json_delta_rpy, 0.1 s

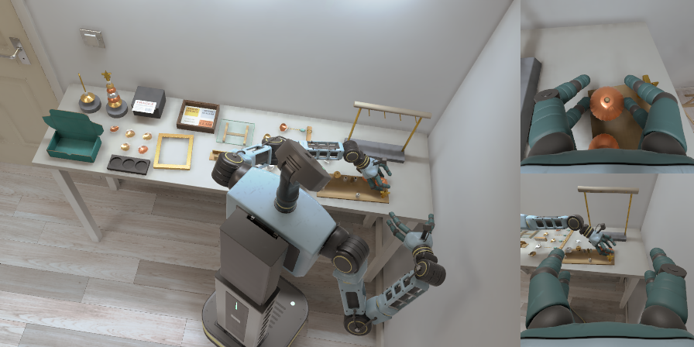R 332 -331 272, 76 56 -34, 59 -81 0, 112, tips 19 -66 131, 19 66 131, -19 66 131, -19 -66 131. L 582 -172 39, 30 -72 -62, -92 -39 0, 45, tips 19 31 131, 19 -31 131, -19 -32 131, -19 32 131. Base. Camera -560 -280 1608, 45 28 -85, 61 -79 6

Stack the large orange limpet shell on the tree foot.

{"left": {"position": {"x": 0.0, "y": 1.3, "z": 13.6}, "rotation": {"roll": 0.1, "pitch": 0.1, "yaw": 0.5}, "grip": 0.41, "middle": {"middle_x": 0.0, "middle_y": 1.2, "middle_z": -0.2}}}
